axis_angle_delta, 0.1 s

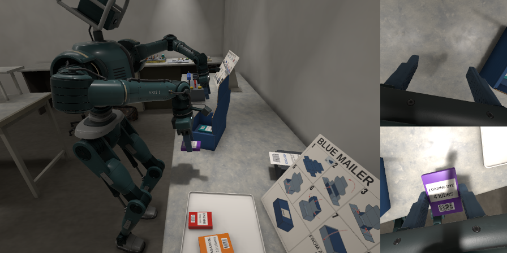R 460 -247 138, 15 1 -99, 7 -100 0, 49. L 471 303 136, 21 1 -98, 1 -100 0, 80. Base. Camera 586 -865 551, -17 86 -47, 98 18 -4

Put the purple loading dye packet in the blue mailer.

right position: -1.2 5.2 0.3; rotation: 0.13 0.20 -0.97 2.1; gripper: 4.7
left position: 0.0 0.0 0.0; rotation: -0.40 -0.91 -0.12 0.1
base: 0.0 0.0 0.0
